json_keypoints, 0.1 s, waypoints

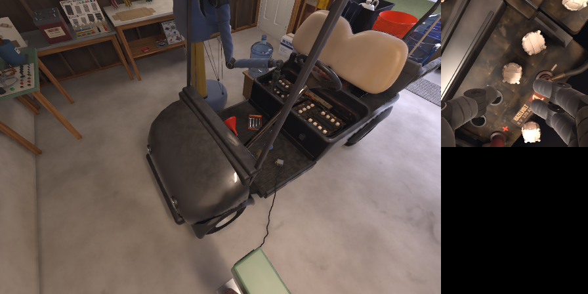R 443 -763 562, 0 0 -100, -84 -54 0, 46, tips 0 -35 176, 15 34 178, -15 34 178. Base. Camera -934 -1978 1822, 29 51 -81, 87 -50 0
{"arm": {"points": [443.0, -762.8, 682.3, 471.0, -745.3, 562.3, 415.5, -781.2, 562.3], "thumb": [0.0, -34.7, 176.0], "index": [15.2, 34.1, 177.6], "middle": [-15.2, 33.6, 177.9]}, "base": [0.0, 0.0, 0.000]}

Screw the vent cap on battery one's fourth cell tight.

{"arm": {"points": [418.0, -743.7, 684.7, 437.2, -716.7, 564.7, 399.3, -771.1, 564.7], "thumb": [0.0, -34.8, 175.9], "index": [15.2, 34.0, 177.6], "middle": [-15.2, 34.9, 177.8]}, "base": [0.0, -0.1, -0.001]}
